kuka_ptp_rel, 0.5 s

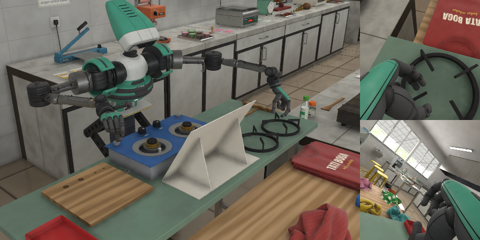R joints 106 100 -94 120 12 -46 81, 560 -503 218, 64 -30 -71, 64 -30 71, 18, tips 17 24 107, 17 70 108, 6 44 74, -10 40 66, -22 39 59. L joints 100 48 -94 40 104 -59 39, 700 434 65, 3 -55 -83, -75 -56 34, 33, tips 15 -23 124, 23 -71 125, 6 -71 125, -10 -40 66, -21 -39 60. Torso joints 187. Base. Camera 1595 -1370 872, -60 69 -40, 76 66 0

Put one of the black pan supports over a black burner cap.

R: PTP_REL {A1 0.01, A2 0.06, A3 0.01, A4 0.05, A5 0.00, A6 0.01, A7 0.00}
R: GRIP(18.5)
L: PTP_REL {A1 -2.70, A2 -0.40, A3 0.49, A4 -0.15, A5 -0.37, A6 2.36, A7 -0.27}
L: GRIP(32.8)
